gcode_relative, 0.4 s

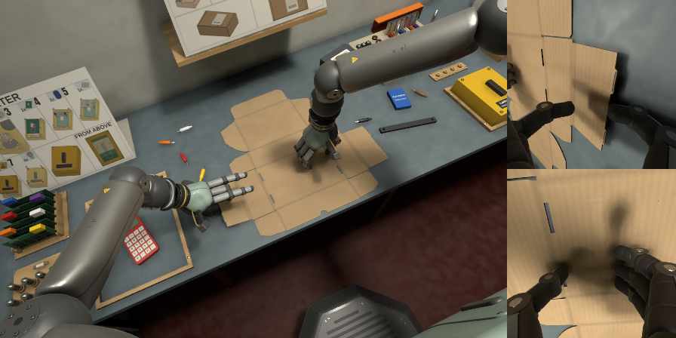R 581 -43 20, 1 1 -100, 0 100 1, 55, tips 0 -38 145, 23 35 146, 0 35 146, -23 36 147. L 546 265 26, 0 -58 -82, -1 82 -58, 35, tips 0 27 129, 23 -102 129, 0 -26 131, -23 -102 129. Base. Camera 179 243 763, 51 -11 -85, -38 -92 -11

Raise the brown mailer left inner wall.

T1 G91 G1 X0.0 Y0.0 Z0.0 A0.0 B0.0 C0.0 S55.5
T1 M100 (index) 0.0 0.9 0.3
T1 M100 (ring) 0.0 -1.1 0.1
T2 G91 G1 X-0.2 Y-6.0 Z18.4 A-5.5 B-0.1 C0.1 S29.1
